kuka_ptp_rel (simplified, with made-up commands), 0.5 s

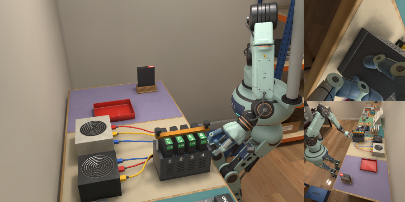R joints -61 39 113 -99 47 146, 368 406 53, 73 2 -68, 68 2 73, 35, tips 0 29 102, 21 13 147, -21 12 147. Torso joints 239. Base. Camera 766 1167 757, -17 -85 -49, -98 21 -2

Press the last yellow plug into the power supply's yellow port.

PTP_REL {A1 0.32, A2 0.20, A3 -0.30, A4 -0.20, A5 -0.16, A6 -0.12}
GRIP(35.6)
